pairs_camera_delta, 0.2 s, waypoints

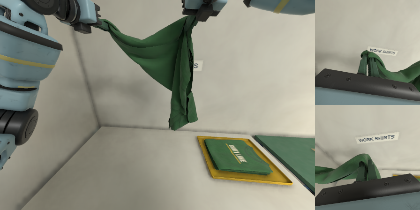R 118 -295 394, -13 2 99, 99 -6 14, 6. L -207 -301 401, 26 -32 91, 97 11 -23, 6. Base. Head 3 24. Camera 675, 0 -91 -41

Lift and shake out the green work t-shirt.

R: position x=+0 y=+0 z=+0 rotation rx=+0.1 ry=+0.0 rz=+0.0 grip=+1 | L: position x=+0 y=+0 z=+0 grip=+1
